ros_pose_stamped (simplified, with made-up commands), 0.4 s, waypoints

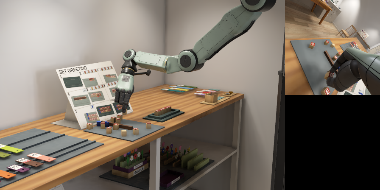R 617 -275 924, 14 -2 -99, 16 99 0, 6, tips 19 38 148, 21 73 150, 8 53 81, -13 49 72. Base. Camera 586 1801 1419, -3 -98 -20, -100 2 1
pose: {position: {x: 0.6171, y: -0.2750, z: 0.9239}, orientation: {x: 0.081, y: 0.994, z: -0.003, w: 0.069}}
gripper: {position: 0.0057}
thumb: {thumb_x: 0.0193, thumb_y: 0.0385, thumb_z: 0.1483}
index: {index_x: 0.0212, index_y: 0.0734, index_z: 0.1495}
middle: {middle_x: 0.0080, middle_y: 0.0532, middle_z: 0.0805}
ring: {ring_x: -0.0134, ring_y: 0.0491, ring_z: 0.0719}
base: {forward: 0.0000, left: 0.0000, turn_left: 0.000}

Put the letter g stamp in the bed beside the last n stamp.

pose: {position: {x: 0.5884, y: -0.2940, z: 0.9327}, orientation: {x: 0.276, y: 0.959, z: -0.014, w: 0.067}}
gripper: {position: 0.0000}
thumb: {thumb_x: 0.0201, thumb_y: 0.0442, thumb_z: 0.1470}
index: {index_x: 0.0219, index_y: 0.0682, index_z: 0.1481}
middle: {middle_x: 0.0079, middle_y: 0.0532, middle_z: 0.0789}
ring: {ring_x: -0.0133, ring_y: 0.0497, ring_z: 0.0694}
base: {forward: 0.0001, left: 0.0000, turn_left: -0.001}
